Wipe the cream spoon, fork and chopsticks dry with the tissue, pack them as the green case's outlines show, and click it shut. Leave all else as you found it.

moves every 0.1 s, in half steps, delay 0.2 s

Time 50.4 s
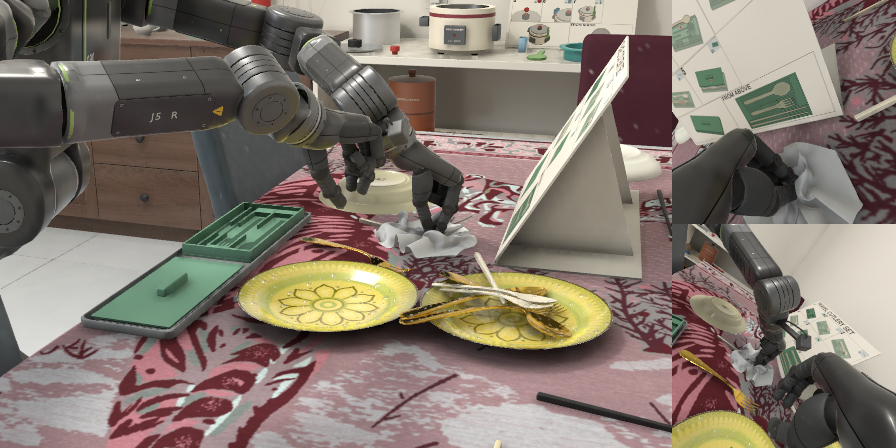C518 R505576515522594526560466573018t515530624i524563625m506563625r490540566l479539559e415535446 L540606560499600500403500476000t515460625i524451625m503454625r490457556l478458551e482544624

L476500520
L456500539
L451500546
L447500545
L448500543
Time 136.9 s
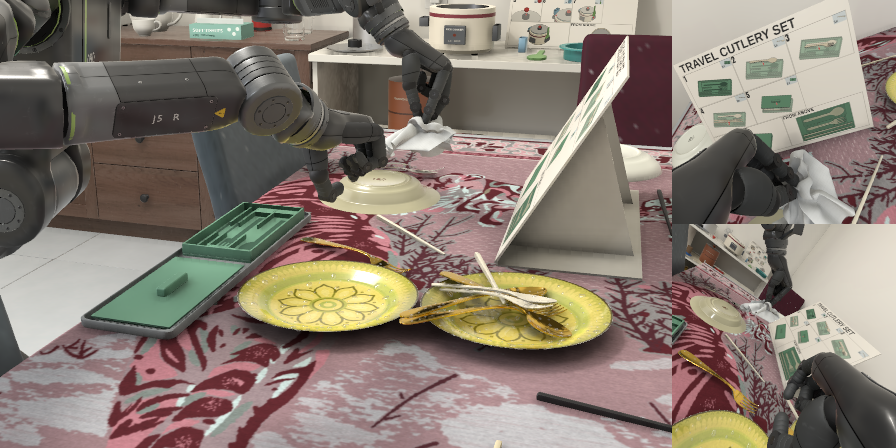C518 R506576515521594527559466573007t518531606i518563608m507543574r490540566l479539559e415535446 L535573590496597477400496500000t515460625i524450626m503454625r490457556l478458551e477532673

L487540412522468500500e538500369
L488540417522468500500e524504364
L490542429518472499500e512512378
L491546446514476499500
L494552466508486499500
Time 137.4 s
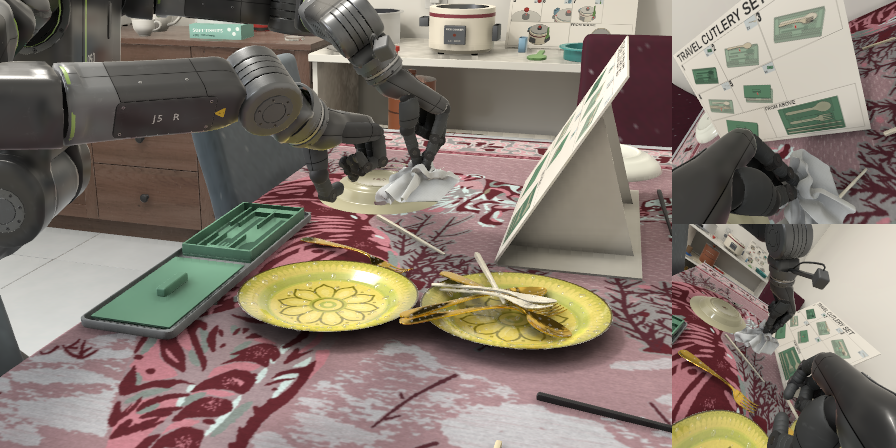C518 R506576514521594527559466573007t518531606i518563608m507543574r490540566l479539559e415535446 L533585569499600496404498472000t515460625i524450626m503454625r490457556l478458551e485534640

L495556483
L497558495
L498552500
L500540502
L498534502
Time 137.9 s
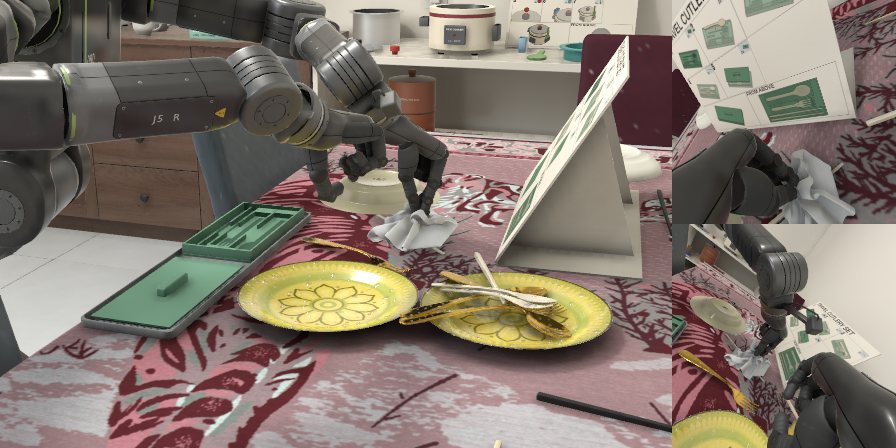C518 R506576515521594527559466573007t518531606i518563608m507543574r490540566l479539559e415535446 L532599564500600500406500466000t515460625i524450626m503454625r490457556l478458551e483541631

L498524502500500498500e497508491
L498520500e498504489
L504510489
L510504479
L513502474
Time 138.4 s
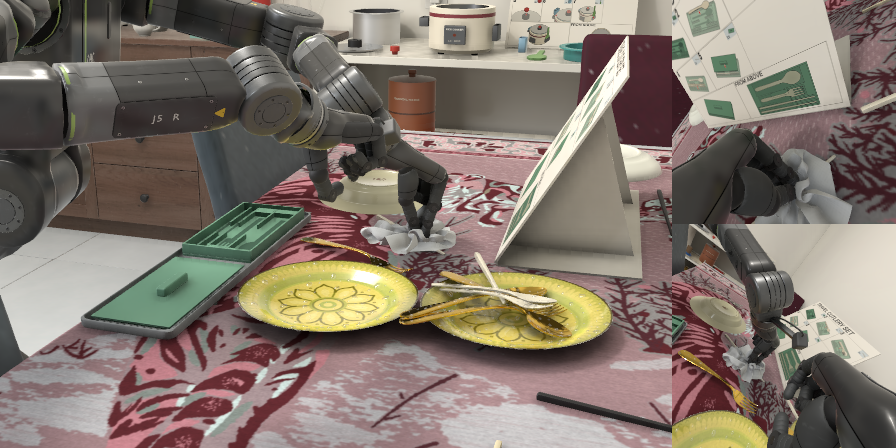C518 R506576515521594527559466573007t518531606i518563608m507543574r490540566l479539559e415535446 L533606563500600500406500466000t515460625i524450626m503454625r490457556l478458551e482544629

L513502472
L514502470
L513502472
L511502473
L510502477
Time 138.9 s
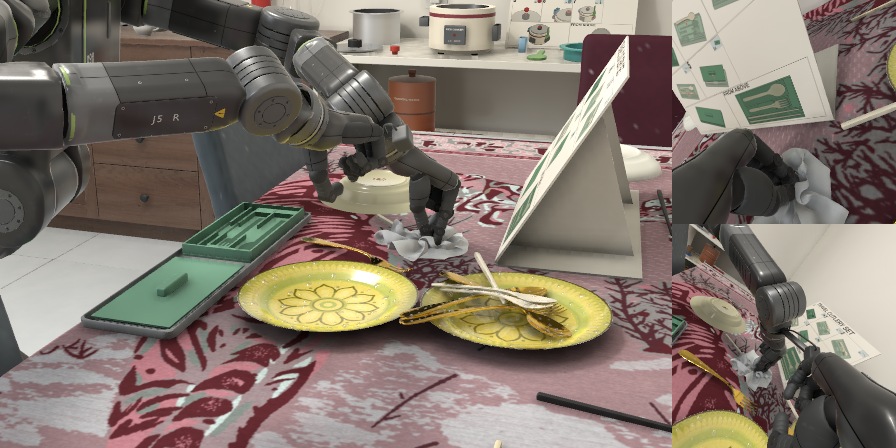C518 R506576515521594527559466573007t518531606i518563608m507543574r490540566l479539559e416535446 L537606555500600500406500466000t515460625i524450626m503454625r490457556l478458551e480544619

L501502494
L492500513
L485500526
L484500534
L481500535
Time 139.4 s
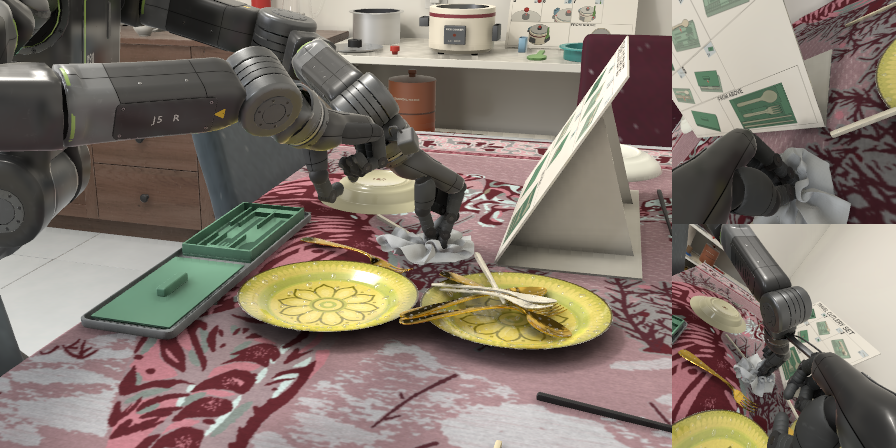C518 R506576514521594527559466573007t518531606i518563608m507543574r490540566l479539559e416535446 L537606554500600500406500466000t515460625i524450626m503454625r490457556l478458551e480544618

L482500533e508496536
L482500533
L486500530
L494500513
L503502492
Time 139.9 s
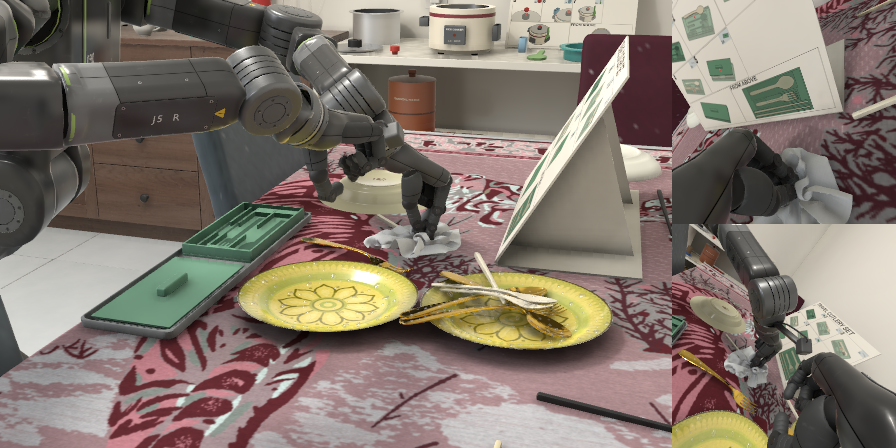C518 R506576515521594527559466573007t518531606i518563608m507543574r490540566l479539559e415535446 L533606562501600500406501466000t515460625i524450626m503454625r490457556l478458551e482544628

L510502477
L511502472
L511502472
L513502472
L513502472
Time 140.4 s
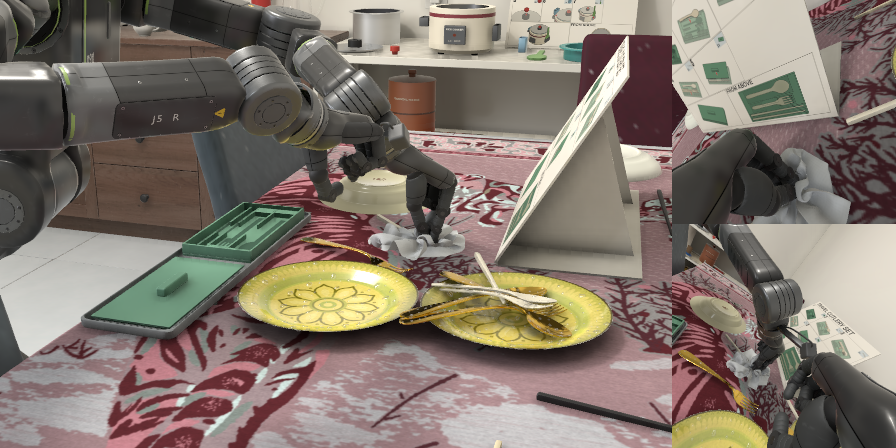C518 R506576515521594527559466573007t518531606i518563608m507543574r490540566l479539559e416535446 L535606557500600500406500466000t515460625i524450626m503454625r490457556l478458551e481544621

L510502475
L501502492
L494502511
L487500526
L484500534
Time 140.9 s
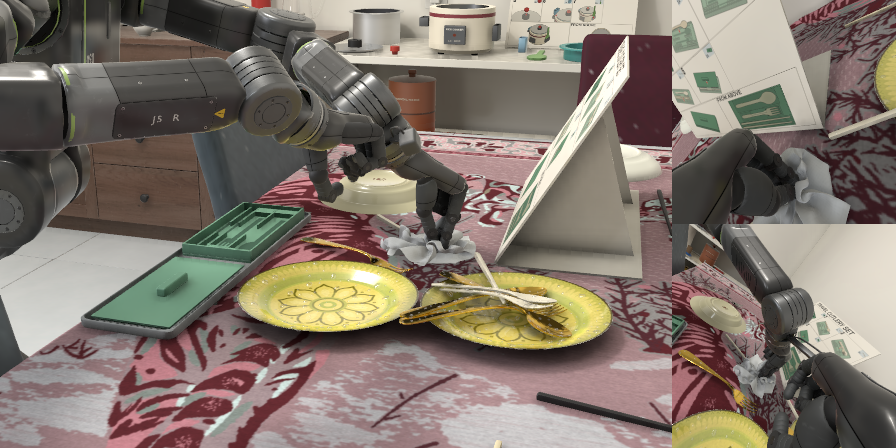C518 R506576514521594527559466573007t518531606i518563608m507543574r490540566l479539559e416535446 L537606553500600500406500466000t515460625i524450626m503454625r490457556l478458551e480544616

L482500533
L482500533e508496536
L482500533
L484500532
L490500521
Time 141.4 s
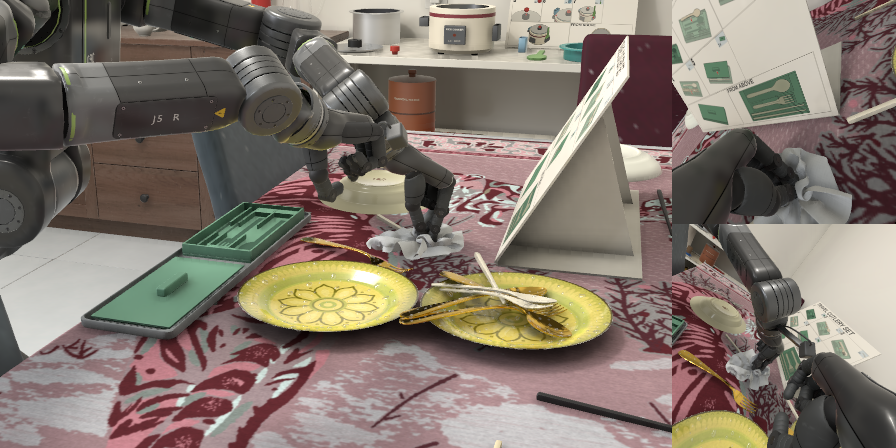C518 R506576515521594527559466573007t518531606i518563608m507543574r490540566l479539559e415535446 L534606561501600500406501466000t515460625i524450626m503454625r490457556l478458551e482544626

L494500511
hold
hold
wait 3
L497494506
L494486509
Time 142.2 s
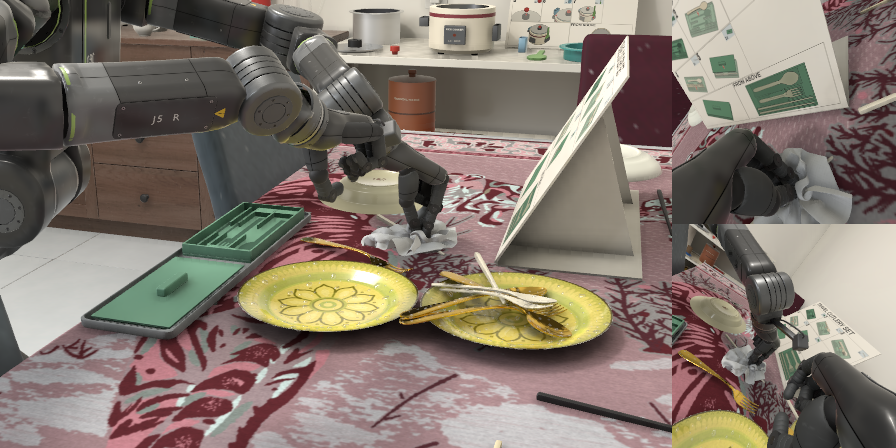C518 R506576515521594527559466573007t518531606i518563608m507543574r490540566l479539559e415535446 L532606563500600500406500466000t515460625i524450626m503454625r490457556l478458551e482544629

L491482519
L485484526
L478486541
L475490550
L475496548
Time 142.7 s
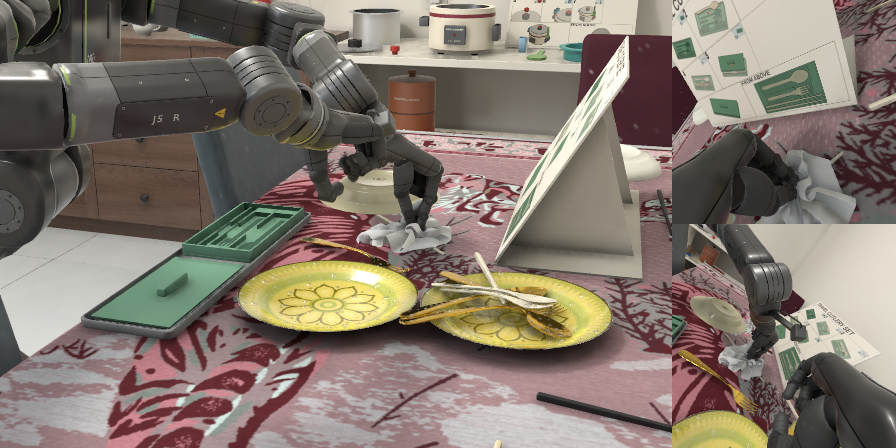C518 R506576515521594527559466573007t518531606i518563608m507543574r490540566l479539559e415535446 L529603568500600500406500466000t515460625i524450626m503454625r490457556l478458551e483543636

L478500541e499496538
L485506526
L493510515
L494514509
L494512509
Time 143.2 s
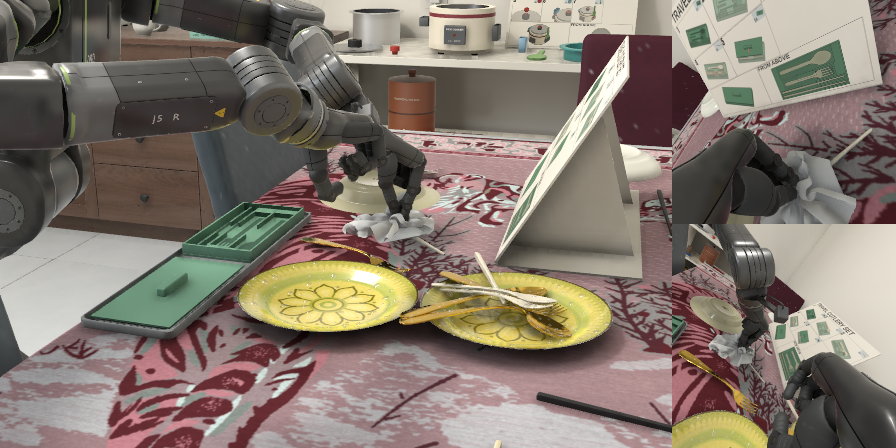C518 R506576515521594527559466573007t518531606i518563608m507543574r490540566l479539559e415535446 L525604577500600500406500466000t515460625i524450626m503454625r490457556l478458551e482543645

L491508517
L488502524
L485500530
L484500532
L484500532
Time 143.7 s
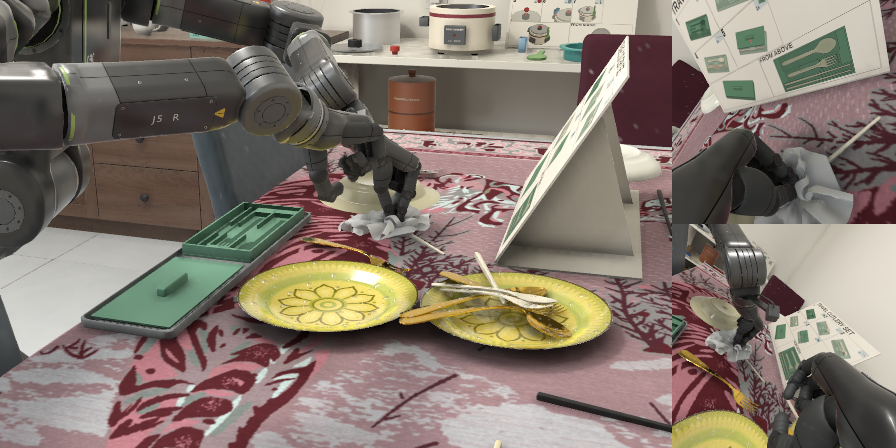C518 R506576515521594527559466573007t518531606i518563608m507543574r490540566l479539559e415535446 L523605581501600500406500466000t515460625i524450626m503454625r490457556l478458551e482544650

L485500528
L488500522
hold
L501500496
L507500481e506494477
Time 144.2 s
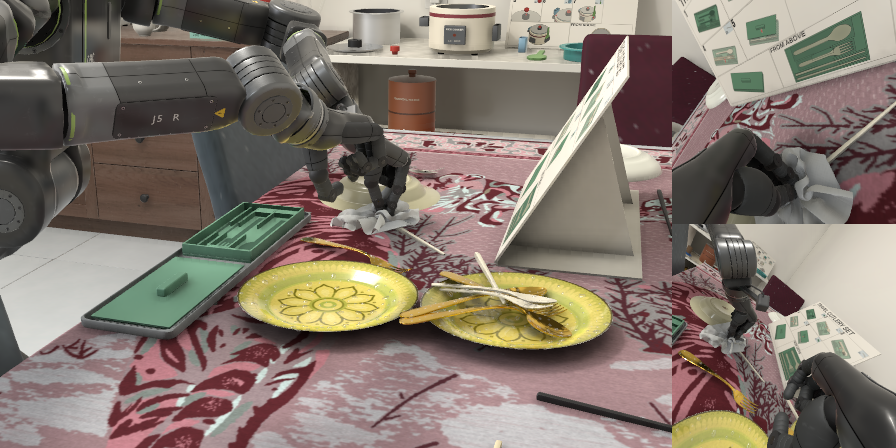C518 R506576515521594527559466573007t518531606i518563608m507543574r490540566l479539559e415535446 L520605587500600500406500466000t515460625i524450626m503454625r490457556l478458551e480545656

L513500474
L513500474
L513500474
L513500474
L507500483
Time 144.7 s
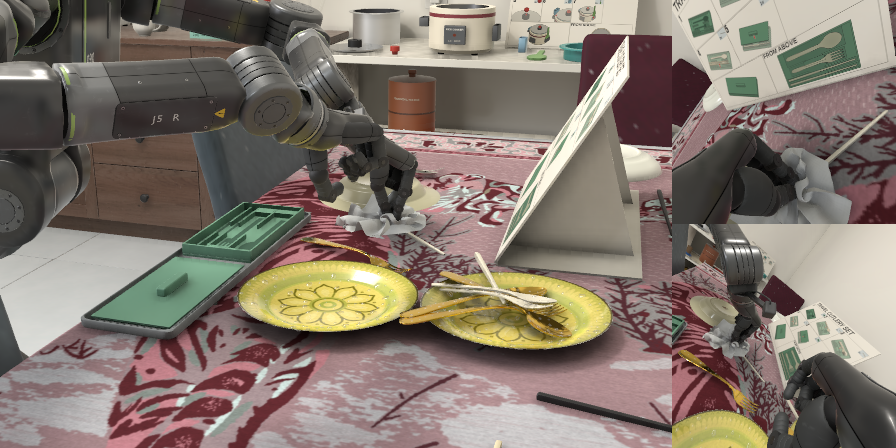C518 R506576515521594527559466573007t518531606i518563608m507543574r490540566l479539559e415535446 L523605581500600500406500466000t515460625i524450626m503454625r490457556l478458551e482544649

L501500496
L494500513
L488500524
L485500530
L485500530
